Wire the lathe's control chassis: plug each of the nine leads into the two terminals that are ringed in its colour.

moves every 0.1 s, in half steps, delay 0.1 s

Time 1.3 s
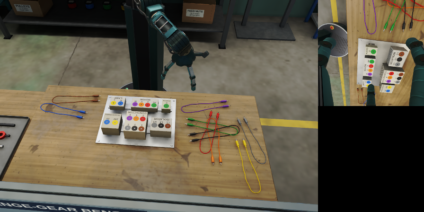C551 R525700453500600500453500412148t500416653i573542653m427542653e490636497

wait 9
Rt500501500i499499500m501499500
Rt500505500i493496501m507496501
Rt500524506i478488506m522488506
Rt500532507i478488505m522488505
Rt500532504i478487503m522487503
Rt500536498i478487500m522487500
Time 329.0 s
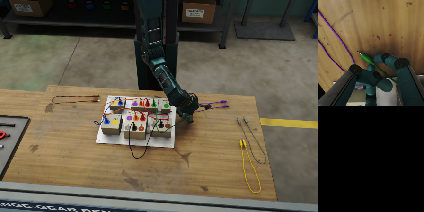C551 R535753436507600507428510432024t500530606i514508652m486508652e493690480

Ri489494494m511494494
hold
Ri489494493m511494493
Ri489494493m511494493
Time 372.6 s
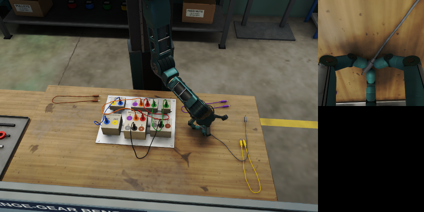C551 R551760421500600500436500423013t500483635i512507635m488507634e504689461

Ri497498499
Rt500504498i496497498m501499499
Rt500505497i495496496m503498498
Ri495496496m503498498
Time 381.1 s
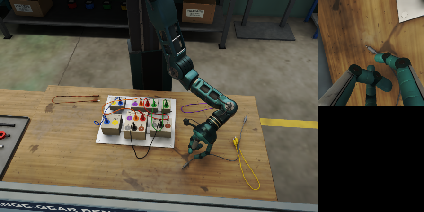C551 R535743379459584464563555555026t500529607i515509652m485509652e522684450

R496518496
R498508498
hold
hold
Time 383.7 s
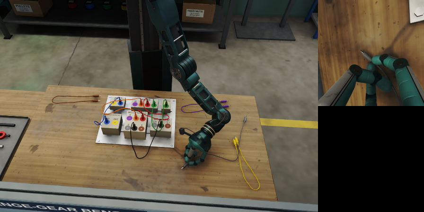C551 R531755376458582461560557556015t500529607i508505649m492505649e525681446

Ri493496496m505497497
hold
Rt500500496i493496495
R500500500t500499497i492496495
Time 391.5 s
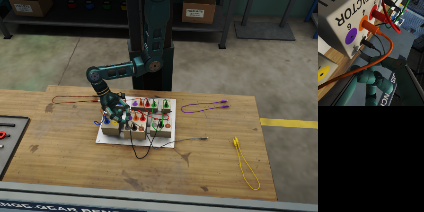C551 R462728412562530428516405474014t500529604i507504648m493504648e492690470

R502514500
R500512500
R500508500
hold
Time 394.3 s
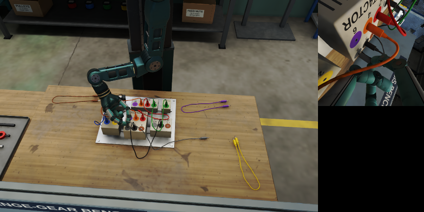C551 R463730412562530428516405474016t500529607i508505649m492505649e492690470

hold
Rt500500498
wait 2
R502506500
R502512500
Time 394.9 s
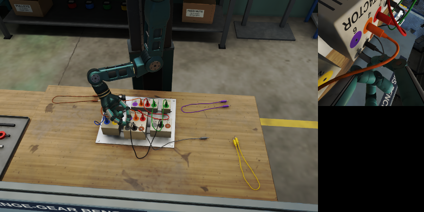C551 R463730412562530428516405474015t500529605i508505649m492505649e492690470

R502522500
R500530498
R500524498
R500518500
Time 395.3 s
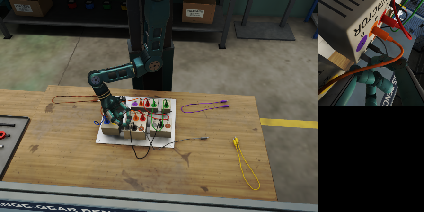C551 R463732412563529428516404475015t500529605i508505649m492505649e491690470

R502508498t500500502
R502500498t500499500
R502500498t500500499
hold
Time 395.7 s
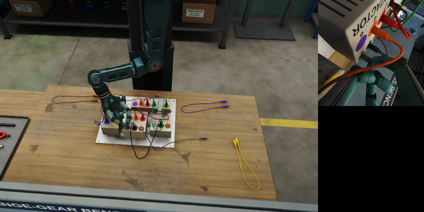C551 R463732412562530428516405474014t500529605i507504648m492504648e492690470

hold
Rt500500501i510506501m490506501
Ri509505499m491505499
Rt500500502i509505499m491505499
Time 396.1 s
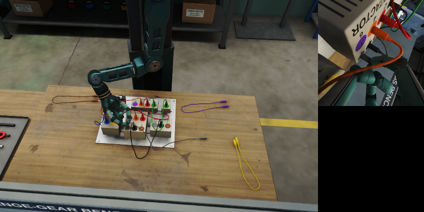C551 R463732412562530428516405474018t500529605i509505647m489506648e492690470

Ri507504502m493504502
Ri502501504m499500504
Ri497498503m503498503
Rt500500498i496498502m504498502
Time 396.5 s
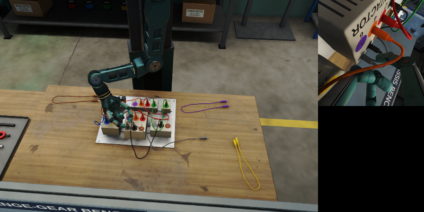C551 R463732412562530428516405474030t500529607i517510650m482510651e492690470

Ri497499502m503498501
hold
hold
R489490513t500500501
R476476528
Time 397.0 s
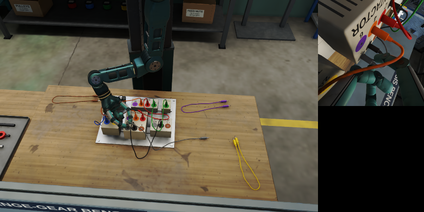C551 R463732412562530428516405474025t500529604i514508652m486508652e492690470

R464456537496506506500t500500501
R464436533493516513500t500500501
R488420501491530509500
R517416461488540497500
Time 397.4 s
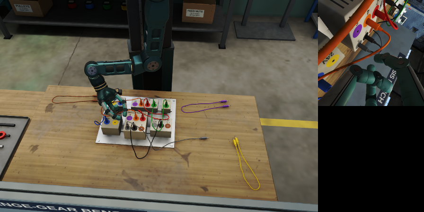C551 R456724418557531424519405475024t500529606i514508652m486508652e492690470

R537438419492542474500
R545468395499538450500
R557490392509532433500
R568500407517528427500
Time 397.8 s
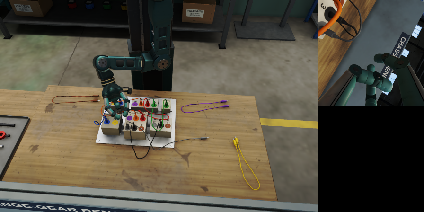C551 R461710404537521409497403476024t500529606i514508652m486508652e501690473

R583500430525524426500
R595500447531522428500
R600500463539520431500
R600500473546516433500
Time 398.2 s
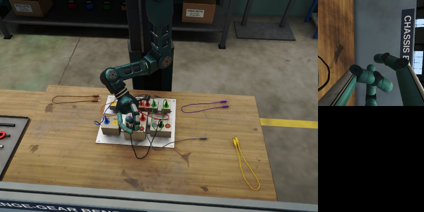C551 R477710388530521407446423466024t500530606i514508652m486508652e503690476

R599498481552512436500
R596498489558508440500
R594498500562504446500
R595498512565500449500
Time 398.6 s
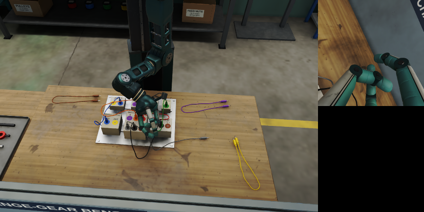C551 R498710384533540415417470453024t500529606i514508652m486508652e502690478

R594498526569498453500
R591500538571498459500
R588506548574500463500
R584520554574500467500
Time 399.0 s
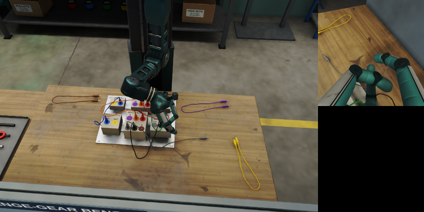C551 R517710390549563441415522453024t500530606i514508652m486508652e499690476

R576548553576498471500
R565574546574496475500
R550592535567494479500
R538600523557494484500
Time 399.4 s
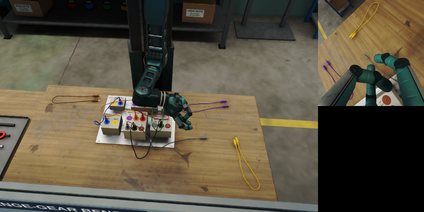C551 R533720402564574480424559475024t500529606i514508652m486508652e497690473

R525602514541496489500
R517596509524498494500
R514576505510498499500
R514552503
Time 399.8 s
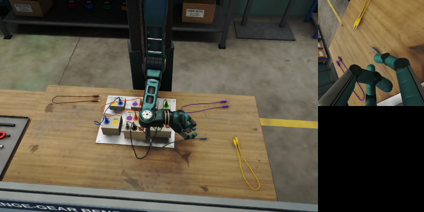C551 R540741406571570505430571493024t500530606i514508652m486508652e496690464

R508528503
hold
R500500500
hold
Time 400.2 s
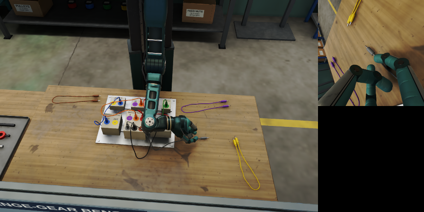C551 R542748407570571506430571494024t500529606i514508652m486508652e496689461

hold
R500500500
R506506502
R516514501
R522520500
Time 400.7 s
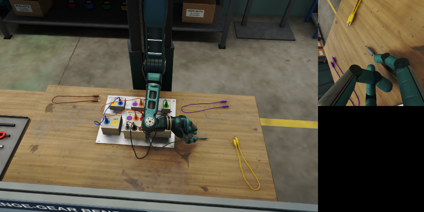C551 R542748407570571506429571494024t500529606i514508652m486508652e496689461

R524524500
R520524501
R512522501
R506516502
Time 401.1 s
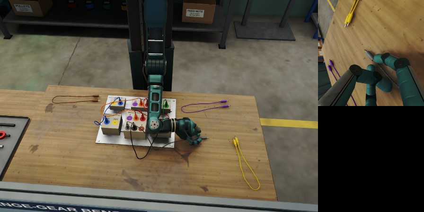C551 R547753407570571506429571494024t500530606i514508652m486508652e496689458

R502512502
R502508500m500500501
Ri502501502m499501502
Ri503502503
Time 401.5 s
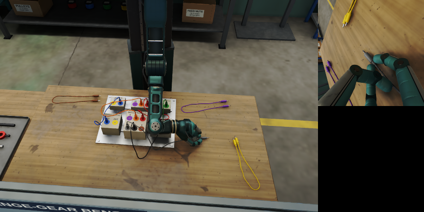C551 R548755407571570506430571494022t500529606i512507651m487507651e496689456

Ri505503503m496502503
Ri507504504m495503504
R502508502t500499497i508505503m493504503
Ri488493493m512493493
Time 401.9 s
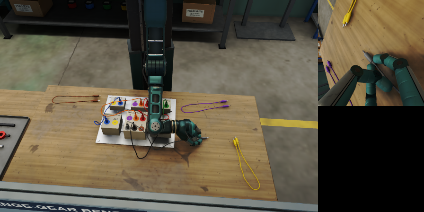C551 R547754407571571506430571494021t500529606i512507652m488507652e496689456

hold
Ri490494494m510494494
Ri494497497m506496497
hold
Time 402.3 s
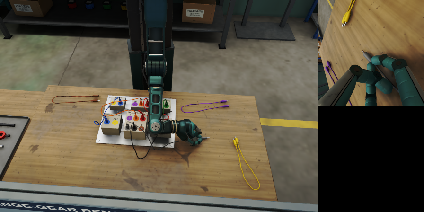C551 R548755407570571506430571494015t500528603i508505650m492505650e496689456

Rt500501501m506497497
Rt500501502i495497497m505497497
hold
hold
hold
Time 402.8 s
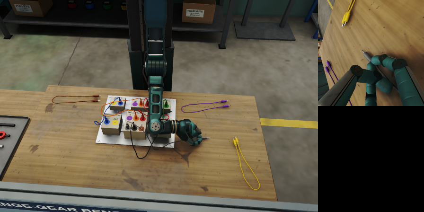C551 R548755407570571506430571494016t500529605i509505650m492505650e497689456

R502506500t500500499
R502510500
hold
R502508500t500500501
R502494500
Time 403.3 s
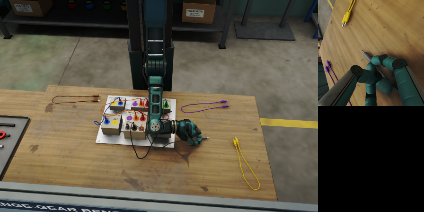C551 R548755407571570506430571494016t500529604i509505650m492505650e497688456

R500478500t500500502
R500464500
R500464500i493496496m508496496
R500476502i492495495m509495495
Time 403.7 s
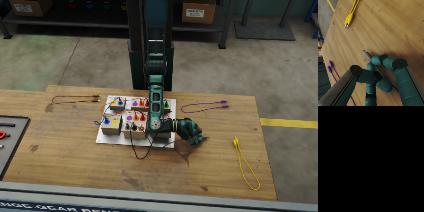C551 R548752407570571506429570494016t500529606i509505650m491505650e497689459

R500490502t500500498i491495494m509495494
Rm509495494
hold
hold
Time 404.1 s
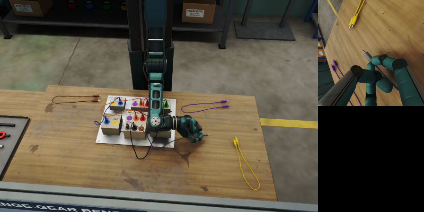C551 R548748407570571506429570494016t500529605i509505650m492505650e497689461

hold
R498486498
R491472491
R472460470
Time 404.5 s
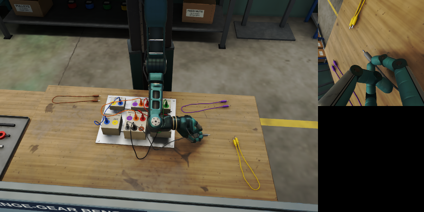C551 R548747407570571506429571494016t500529605i509505650m492505650e497689461

R452456449500498500500
R441454434500492506500
R437456426501488516500
R435456424500484534500
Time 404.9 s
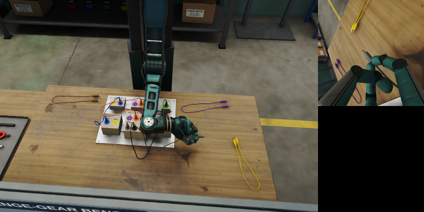C551 R539739398569572507429570492016t500529605i508505650m492505650e495688454

R437456426495482550500
R439456432484486561500
R442458438474494566500
R442458448464498565500
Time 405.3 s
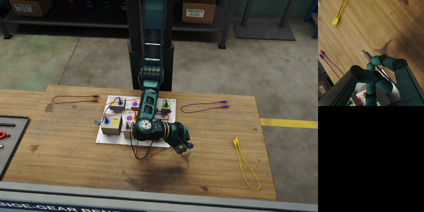C551 R525730382542590510412543481016t500529605i509505650m492505650e493683439

R443458460456500561500
R443464490452498557500
R445472520452494555500
R455480551456488555500
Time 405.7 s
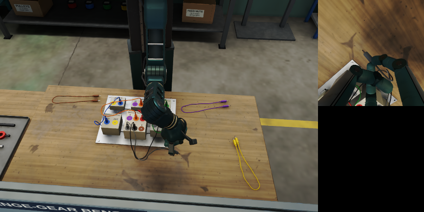C551 R512722373499598481403494475016t500529605i508505650m492505650e497685443

R465486573458484557500
R474492586464484563500
R480496590470484564500
R484498591482486561500
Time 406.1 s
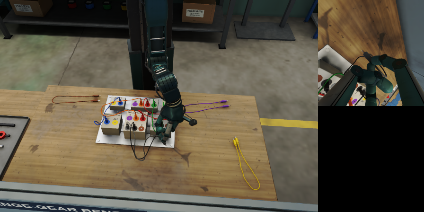C551 R503718386465580451418448474016t500529605i508505650m492505650e497690469

R482500591494492557500
R482504591502502552500
R484512589505508548500
R487534575506510536500
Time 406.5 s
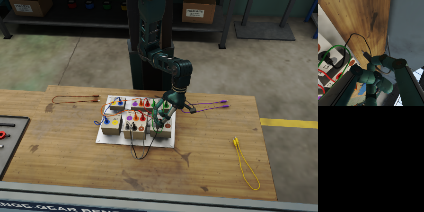C551 R498718405440556442448418475016t500529605i508505649m492505650e487688486

R490554555508510524500
R494558528507508512500
R499544510
R500524502502500500500
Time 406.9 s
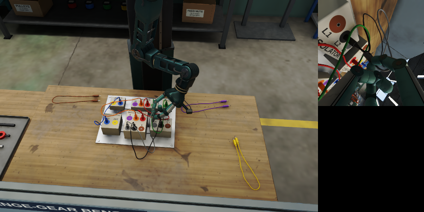C551 R496726418427545449463411474015t500529605i508505649m492505650e481687485

R500510500
hold
hold
hold
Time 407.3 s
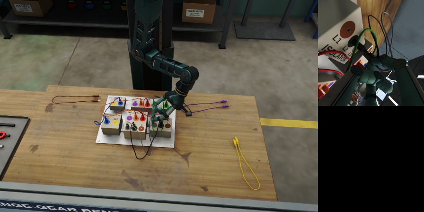C551 R496730418427545449464411473015t500529605i508505649m492505650e481687485

hold
hold
hold
R500498500505500488500
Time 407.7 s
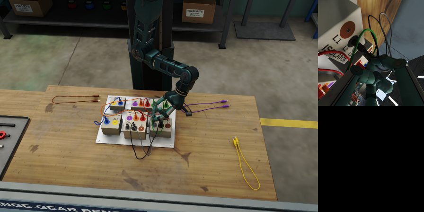C551 R496730418427545449463411473015t500529605i508505649m492505650e481687485

R500498500510500475500
R500498500514500469500
R500496498512500471500
R500498498507500481500
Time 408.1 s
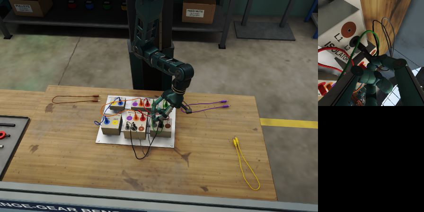C551 R496730418436561453449421467015t500529605i508505649m492505650e482687489

hold
R500500500
hold
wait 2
R500492498502510500500
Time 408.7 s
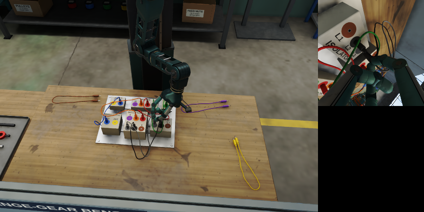C551 R496730418439565454445424465015t500529605i508505649m492505650e483687491

R502486498502520498500
R504484494502528496500
R504488494504534496500
R502492494504538496500
